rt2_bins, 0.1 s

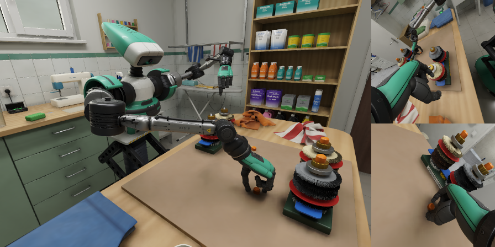R 697 -216 27, 0 0 -100, 94 34 0, 19, tips 15 23 125, 15 70 126, 7 44 75, -10 40 67, -21 39 60. L 432 220 228, 0 0 -100, -26 96 0, 28, tips 15 -17 124, 15 -76 125, 6 -44 74, -10 -41 66, -22 -39 60. Base. Camera 734 -709 413, -46 82 -35, 88 48 -3

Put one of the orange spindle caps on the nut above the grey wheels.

0 128 128 128 128 128 128 227 128 129 128 128 127 128 128 128 128 128 128 128 128 128 128 128 128 128 128 128 128 180 128 128 128 128 128 128 128 128 128 128 128 128 128 128 128 128 128 128
